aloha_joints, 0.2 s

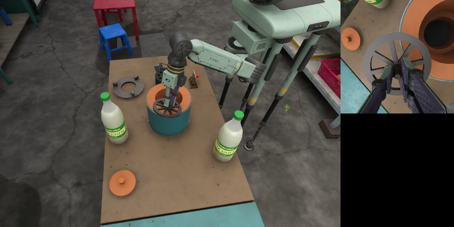R joints -70 117 69 72 78 105 44, 739 275 275, 22 12 -97, -78 -57 -25, 14. Torso joints 618. Base. Camera 931 818 919, -22 -58 -78, -94 34 1
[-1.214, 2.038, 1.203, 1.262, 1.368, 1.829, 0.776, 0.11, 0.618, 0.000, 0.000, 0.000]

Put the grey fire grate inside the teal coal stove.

[-1.166, 2.028, 1.209, 1.279, 1.272, 1.929, 0.763, 0.00, 0.618, 0.000, 0.000, 0.000]
